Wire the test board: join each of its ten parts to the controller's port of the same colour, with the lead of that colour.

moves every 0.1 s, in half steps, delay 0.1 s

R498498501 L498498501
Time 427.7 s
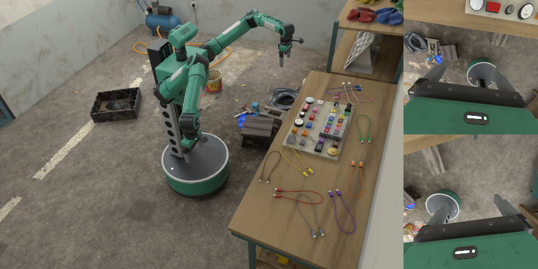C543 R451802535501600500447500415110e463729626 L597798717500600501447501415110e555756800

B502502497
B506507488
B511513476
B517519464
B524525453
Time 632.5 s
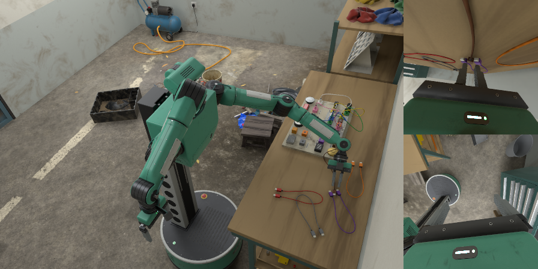C543 R424769415500600500451500413110e464678490 L626865515472565429593501464018e574798610

L492506506500478500500
L491514509499476498500
L494518505499480498500
L495520503
L496518500
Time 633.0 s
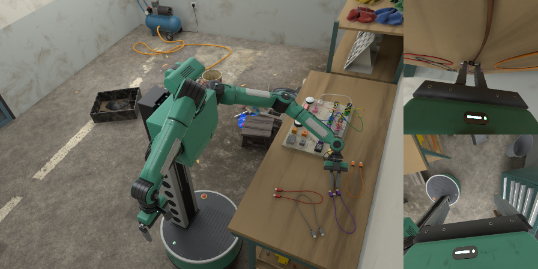C543 R423769415500600500451500413110e464678490 L625868516483565426598500478018e573799619

L498510501
L498502501
hold
L498500501500500500482
hold
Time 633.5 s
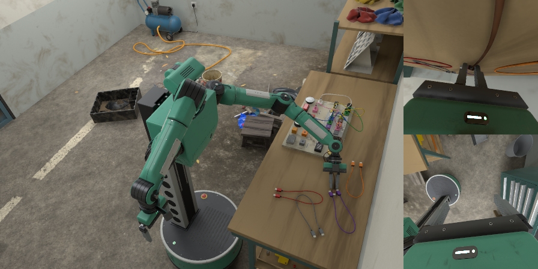C543 R423769415500600500451500413110e464678490 L625871516484565426598500479018e572800618

hold
hold
hold
hold
L498490501500508500500
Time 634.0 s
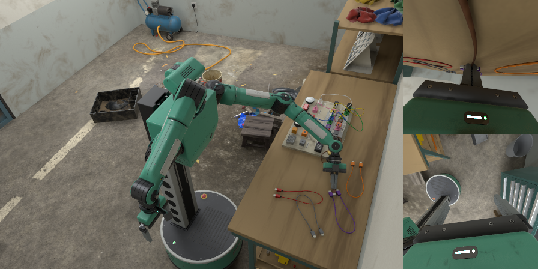C543 R423769415500600500451500413110e464678490 L625871516484565426598500479003e572801618

L498480505500518500500e507490472
L501474530500524500500e506484484
L503476558500522500500
L506488577500514500500
L506500573
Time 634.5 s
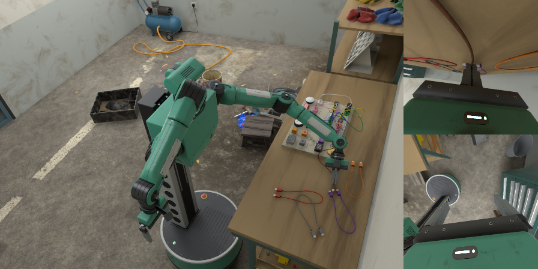C543 R424769414500600500451500413110e464677490 L626867522473565429594501465003e573798618

L505514547
L501522517500500500525
L497516499
L497506499
hold
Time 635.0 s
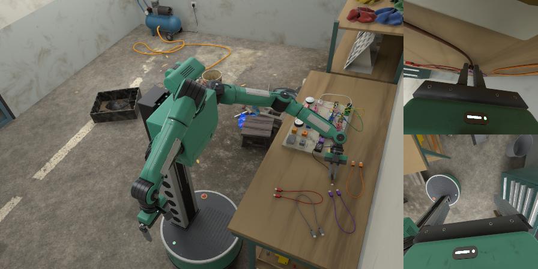C543 R424769415500600500451500413110e464677490 L627870532471565429593501463024e572800622

L495496498
L490492483
L484488468
L487488473
L494494487
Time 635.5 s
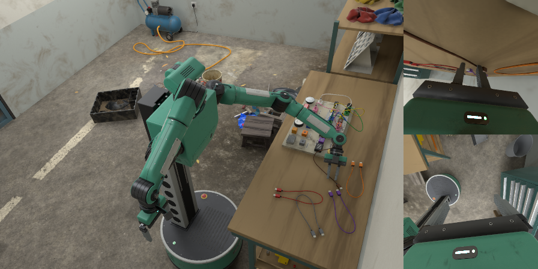C543 R424769415500600500451500413110e464677490 L626870529471565429593501463028e572800621

hold
hold
hold
L501444497500490500500e508466527
L506396490500478500503e512440552
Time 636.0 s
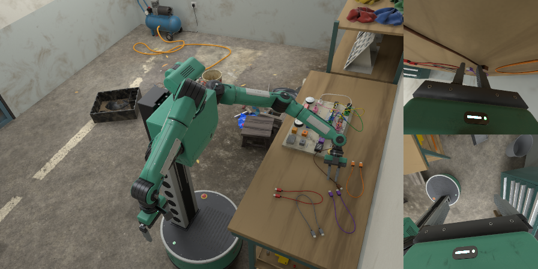C543 R424769415500600500451500413110e464677490 L626869528471565429593501463028e572800620

L520408473500460500500e507446543
L530460457500446500500
L530512457497450499500
L523542469496462500500
L509558487496476500500
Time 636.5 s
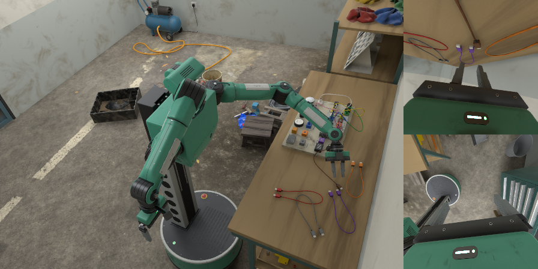C543 R423769415500600500451500413110e464678490 L632855520498565424600500498031e574790629

L501546497495488498500
L497526504
hold
hold
hold
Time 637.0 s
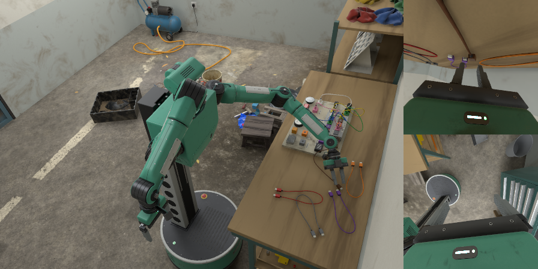C543 R424769415500600500451500413110e464678490 L633865518507562422600500509031e573796627

L499514498
L500526500
L497528499
L498518501
L496510500
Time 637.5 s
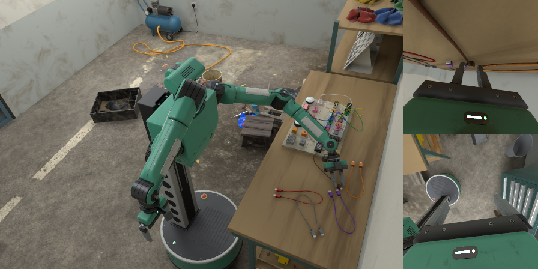C543 R424769415500600500451500413110e464678490 L633870518507562422600500509031e572799626

hold
L498500501500500500469
hold
hold
hold
